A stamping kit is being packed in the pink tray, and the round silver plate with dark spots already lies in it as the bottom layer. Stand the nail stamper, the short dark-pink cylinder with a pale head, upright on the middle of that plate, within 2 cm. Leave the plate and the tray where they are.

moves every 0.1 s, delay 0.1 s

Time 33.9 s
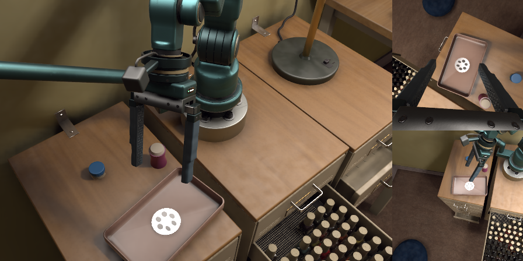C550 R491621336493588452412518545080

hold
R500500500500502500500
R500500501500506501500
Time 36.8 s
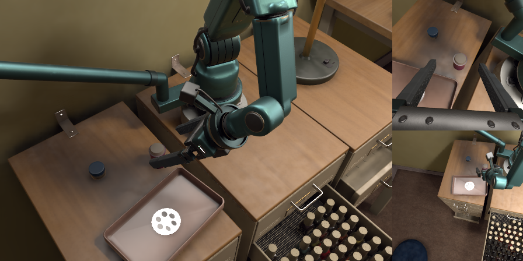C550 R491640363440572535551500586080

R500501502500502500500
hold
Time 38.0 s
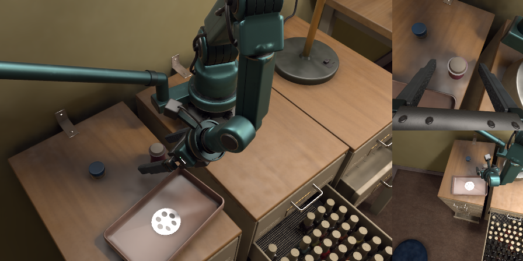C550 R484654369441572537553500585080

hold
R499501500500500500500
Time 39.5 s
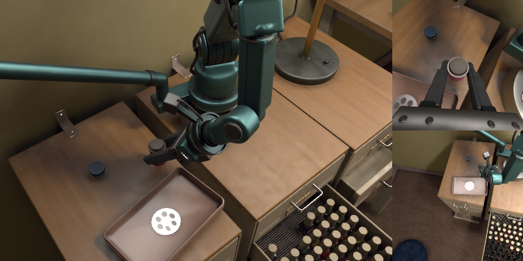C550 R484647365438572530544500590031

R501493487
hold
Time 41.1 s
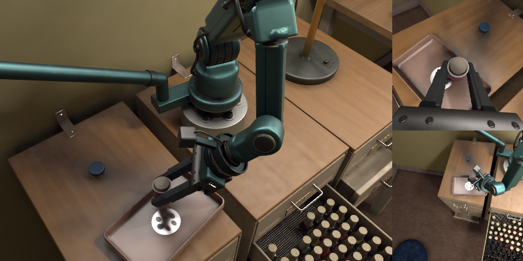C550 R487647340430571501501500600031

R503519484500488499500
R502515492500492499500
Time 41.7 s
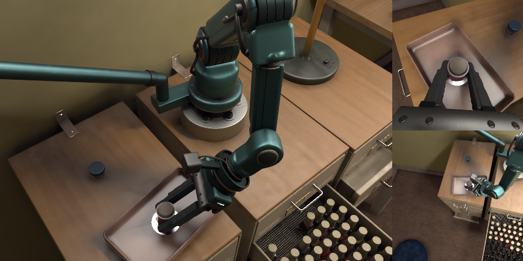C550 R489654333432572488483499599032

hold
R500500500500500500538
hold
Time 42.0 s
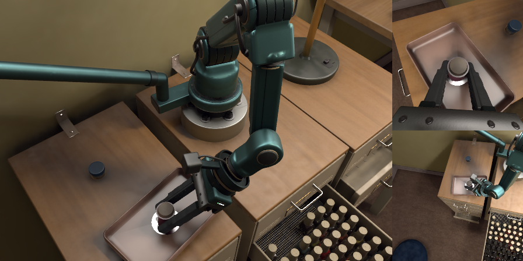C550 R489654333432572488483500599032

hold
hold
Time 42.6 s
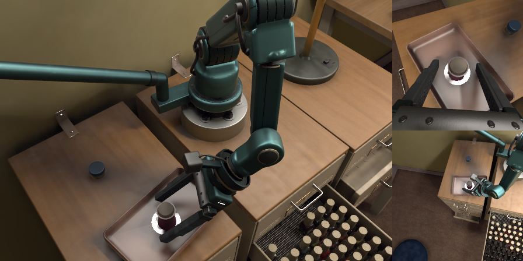C550 R489653333432572488483500599070

R525461503500500500510
R528457505
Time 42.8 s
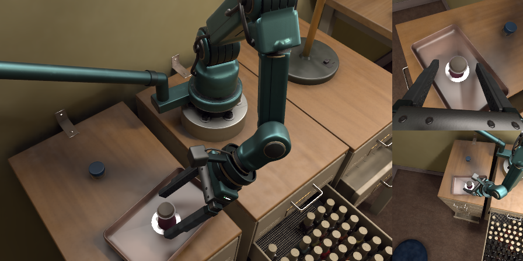C550 R492649333432572488483500598070

R526461505
R521469505
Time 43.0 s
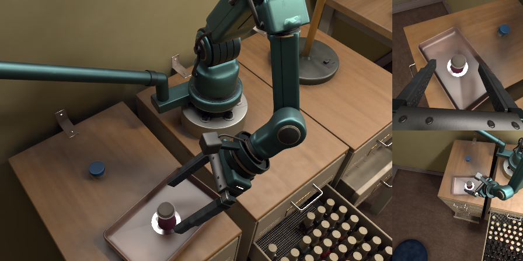C550 R496642334432572488483500598080

R513479504
R507489502
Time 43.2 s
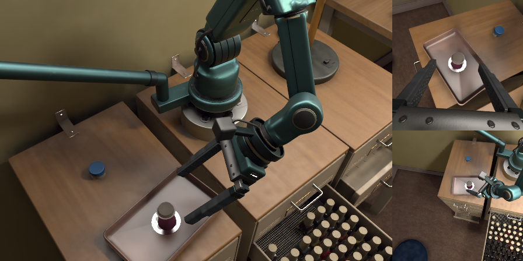C550 R500636335432572488483500598080

hold
hold
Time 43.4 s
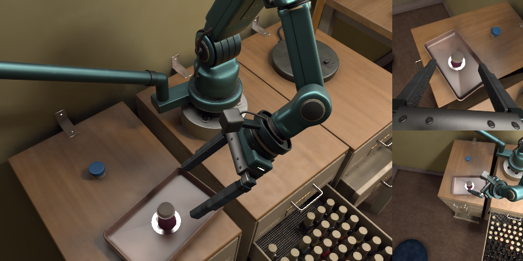C550 R502633335432572488483500598080

hold
hold
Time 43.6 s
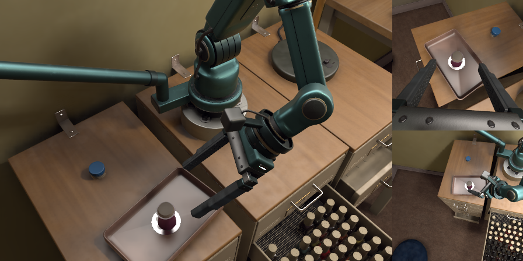C550 R502633335432572488483500598080

hold
hold
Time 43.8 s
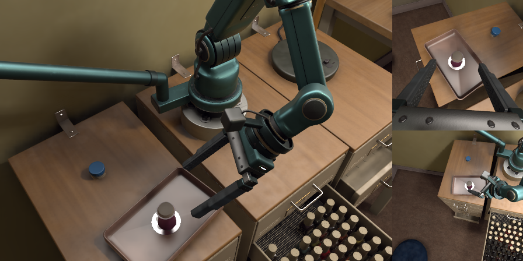C550 R502633335432572488483500599080

hold
hold
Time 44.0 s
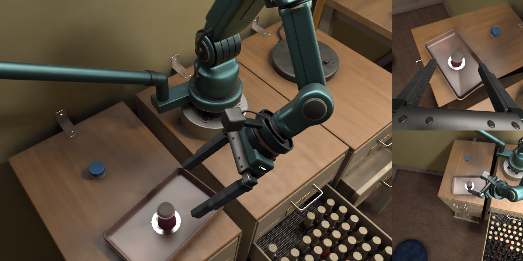C550 R502633335432572488483500599080

hold
hold
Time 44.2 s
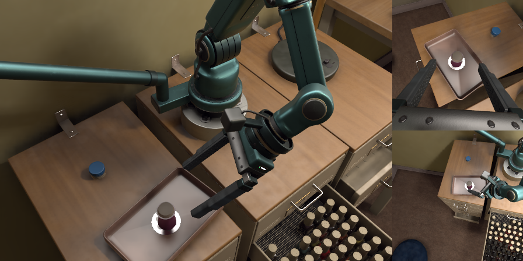C550 R502633335432572488483500599080

done
